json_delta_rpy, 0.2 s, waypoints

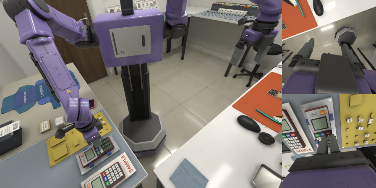R 511 -199 49, 0 0 -100, -88 -48 0, 14. L 349 472 257, 0 0 -100, 0 -100 0, 94. Base. Camera 807 -6 559, -74 3 -67, 11 99 -7

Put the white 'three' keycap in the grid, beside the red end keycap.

{"right": {"position": {"x": 0.7, "y": 0.0, "z": -2.5}, "rotation": {"roll": 0.0, "pitch": -0.2, "yaw": 0.0}, "grip": 0.10}, "left": {"position": {"x": -0.1, "y": 0.1, "z": -0.1}}}
